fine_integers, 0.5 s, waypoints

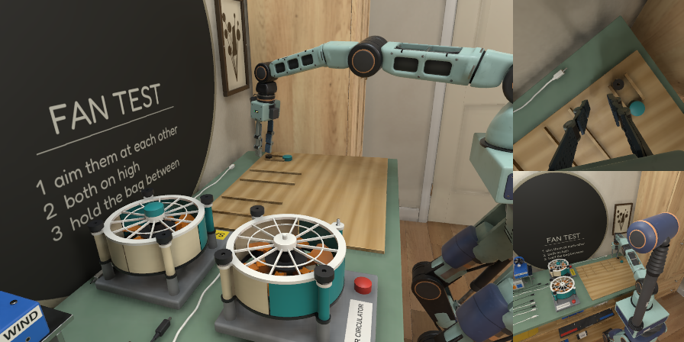R 740 -220 69, 12 -5 -99, -38 -92 0, 42. Base. Camera 323 906 442, 35 -87 -36, -94 -35 -6
73953,-22007,6938,30484,-6056,2034,4179,0,0,0

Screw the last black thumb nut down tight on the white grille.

73963,-21968,6937,30476,-6054,2035,4179,-88,-5524,-3
